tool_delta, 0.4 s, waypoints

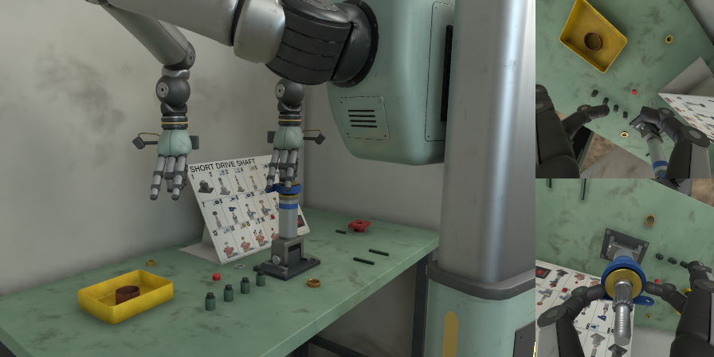R 55 186 1094, -1 100 0, -30 0 -95, 51, tips 0 -35 132, 23 90 138, 0 33 133, -23 93 137. L -211 190 972, 1 100 0, 5 0 100, 39, tips 0 30 129, 23 -103 129, 0 -28 131, -23 -103 129. Base. Camera 423, 0 16 99, 100 0 0

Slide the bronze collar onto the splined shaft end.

R500499489500501500505t500498502i500512491m500503503r500509493 L500500500501500498501t500500500i500501501m500500500r500501500 B500500499
